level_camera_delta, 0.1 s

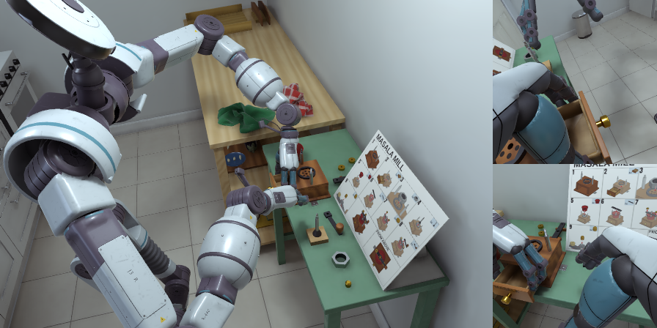R 1 978 987, -10 82 56, 99 0 17, 119, tips 21 -14 152, 30 130 154, 6 130 154. L 19 1058 1172, -22 98 -4, -20 -1 98, 93, tips 22 -2 153, 33 -115 155, 9 -115 154. Base. Camera 1111, -7 63 77, 99 11 0

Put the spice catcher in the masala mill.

R500500500t500500500i500500500m500500500 L500500500500500500501t501500500i500499500m500499500 B500500500
